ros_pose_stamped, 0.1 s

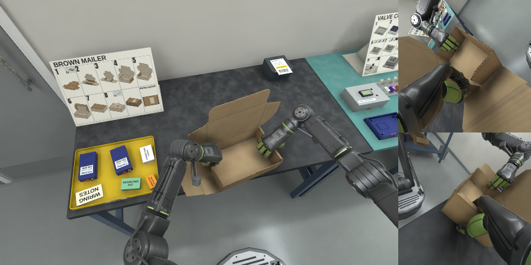R 548 -120 18, -3 12 -99, -32 94 13, 6, tips 19 29 125, 21 51 122, 4 49 119, -12 48 111, -25 45 107. L 548 134 55, 17 2 -99, -5 100 1, 0, tips 16 -38 124, 24 -50 125, 6 -50 126, -10 -43 56, -22 -42 51. Base. Camera 198 252 848, 53 -11 -84, -22 -97 -1
right_pose: {position: {x: 0.5479, y: -0.1196, z: 0.0175}, orientation: {x: 0.161, y: -0.985, z: -0.064, w: 0.004}}
right_gripper: {position: 0.0062}
right_thumb: {thumb_x: 0.0192, thumb_y: 0.0290, thumb_z: 0.1248}
right_index: {index_x: 0.0214, index_y: 0.0513, index_z: 0.1223}
right_middle: {middle_x: 0.0036, middle_y: 0.0491, middle_z: 0.1195}
right_ring: {ring_x: -0.0124, ring_y: 0.0479, ring_z: 0.1107}
right_little: {little_x: -0.0249, little_y: 0.0454, little_z: 0.1067}
left_pose: {position: {x: 0.5484, y: 0.1335, z: 0.0546}, orientation: {x: -0.025, y: 0.996, z: 0.005, w: 0.085}}
left_gripper: {position: 0.0000}
left_thumb: {thumb_x: 0.0156, thumb_y: -0.0382, thumb_z: 0.1236}
left_index: {index_x: 0.0236, index_y: -0.0500, index_z: 0.1245}
left_middle: {middle_x: 0.0062, middle_y: -0.0495, middle_z: 0.1256}
left_ring: {ring_x: -0.0098, ring_y: -0.0429, ring_z: 0.0561}
left_little: {little_x: -0.0219, little_y: -0.0419, little_z: 0.0510}
base: {forward: 0.0000, left: 0.0000, turn_left: 0.000}

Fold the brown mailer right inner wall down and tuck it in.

right_pose: {position: {x: 0.5456, y: -0.1192, z: 0.0103}, orientation: {x: 0.161, y: -0.985, z: -0.068, w: 0.005}}
right_gripper: {position: 0.0000}
right_thumb: {thumb_x: 0.0179, thumb_y: 0.0331, thumb_z: 0.1238}
right_index: {index_x: 0.0211, index_y: 0.0503, index_z: 0.1220}
right_middle: {middle_x: 0.0040, middle_y: 0.0480, middle_z: 0.1185}
right_ring: {ring_x: -0.0127, ring_y: 0.0475, ring_z: 0.1103}
right_little: {little_x: -0.0240, little_y: 0.0447, little_z: 0.1063}
left_pose: {position: {x: 0.5483, y: 0.1336, z: 0.0542}, orientation: {x: -0.025, y: 0.996, z: 0.006, w: 0.085}}
left_thumb: {thumb_x: 0.0196, thumb_y: -0.0763, thumb_z: 0.1016}
left_index: {index_x: 0.0164, index_y: -0.0266, index_z: 0.1098}
left_middle: {middle_x: 0.0046, middle_y: -0.0345, middle_z: 0.1167}
left_ring: {ring_x: -0.0099, ring_y: -0.0432, ring_z: 0.0561}
left_little: {little_x: -0.0214, little_y: -0.0414, little_z: 0.0512}
base: {forward: 0.0000, left: 0.0001, turn_left: 0.000}
